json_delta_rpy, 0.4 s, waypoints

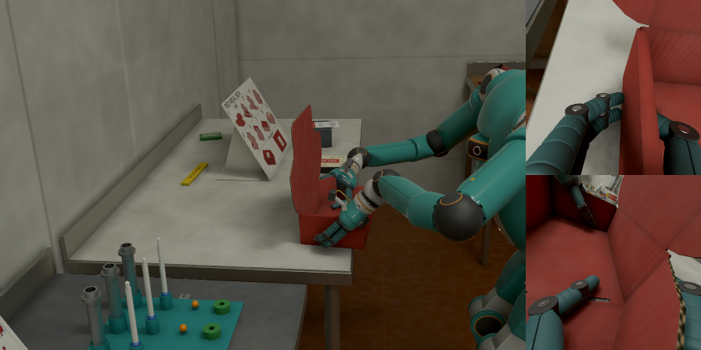R 557 -61 824, 37 89 -26, 87 -24 43, 45, tips 0 -27 144, 12 40 147, -12 32 146. L 555 194 822, 69 -7 -72, -8 -100 2, 6, tips 0 29 144, 12 6 144, -12 5 144. Base. Camera 435 1627 1548, 17 -92 -35, -99 -16 -5

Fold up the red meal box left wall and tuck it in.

{"right": {"position": {"x": -0.3, "y": 1.6, "z": -15.8}, "rotation": {"roll": -0.8, "pitch": -0.9, "yaw": 0.3}, "grip": 0.40, "thumb": {"thumb_x": 0.0, "thumb_y": -8.2, "thumb_z": 1.8}, "index": {"index_x": 0.0, "index_y": -6.0, "index_z": -0.4}, "middle": {"middle_x": 0.0, "middle_y": -0.4, "middle_z": 0.0}}, "left": {"position": {"x": -1.6, "y": -2.3, "z": -6.0}, "rotation": {"roll": 1.6, "pitch": -2.6, "yaw": 1.5}, "grip": 0.12, "thumb": {"thumb_x": 0.0, "thumb_y": 5.5, "thumb_z": 0.2}, "index": {"index_x": 0.0, "index_y": -5.7, "index_z": 0.1}, "middle": {"middle_x": 0.0, "middle_y": -5.8, "middle_z": 0.1}}, "base": {"forward": -0.1, "left": 0.1, "turn_left": 0.0}}
